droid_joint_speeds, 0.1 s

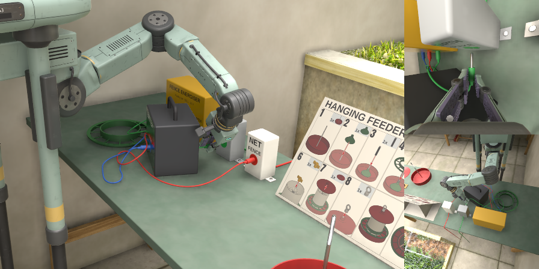R joints -1 111 106 110 -97 -107 -88, 593 -221 847, 28 57 -77, -16 -76 -63, 13. Torso joints 621. Base. Camera -449 -1056 1465, 71 58 -40, 65 -76 5

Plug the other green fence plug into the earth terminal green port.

[-0.01, -0.01, 0.01, -0.01, 0.04, 0.01, 0.05, 1.00, 0.000, 0.000, 0.000, 0.00]
